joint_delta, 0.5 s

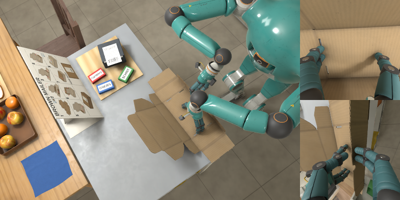R joints 112 52 -69 130 -123 98 99, 496 -49 854, 58 4 -81, -81 -1 -58, 15, tips 0 -13 141, 12 19 144, -12 20 144. L joints 132 44 -99 86 -77 72 -26, 566 36 797, 7 0 -100, -5 -100 0, 126, tips 0 72 145, 12 -70 147, -12 -71 146. Torso joints 327. Base. Camera 850 293 2018, -13 -34 -93, -84 54 -8

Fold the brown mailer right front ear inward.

R406707669549742349359513t500489505i500504502m500503502 L494495494500494495499497t500500501i500500500m500505502 B500500500
